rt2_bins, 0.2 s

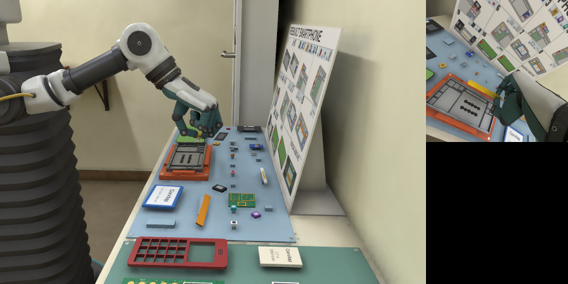R 506 -288 893, 0 0 -100, 98 -18 0, 0, tips 18 37 105, 19 57 109, 6 45 62, -10 43 56, -22 41 51. Base. Camera 447 -969 1132, 12 93 -34, 99 -13 0

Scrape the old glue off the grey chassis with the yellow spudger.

0 127 129 128 128 128 128 255 128 128 128 128 128 128 128 128 128 128 128 128 128 128 128 128 128 128
